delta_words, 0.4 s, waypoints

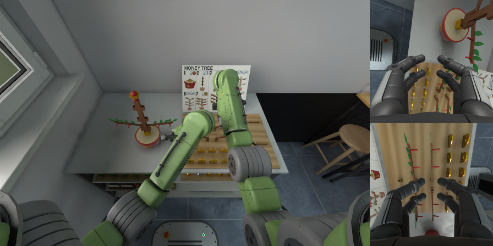R 195 604 474, 17 99 -1, 0 -1 -100, 24, tips 19 -20 146, 18 20 146, -18 20 146, -18 -20 146. L -39 587 339, -33 91 26, -14 -31 94, 24, tips 19 20 147, 18 -20 146, -18 -20 146, -18 20 147. Base. Head 0 52. Camera 789, 0 79 61, 100 0 0

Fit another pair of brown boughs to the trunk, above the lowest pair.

R right 99 down 34 near 3 tipaway 0 open 1t500500500i500501500m500500499r500500500 L right 64 down 49 away 131 tipnear 17 cw 10 tipright 8 open 1i500500500m500499500r500500500 B500500500
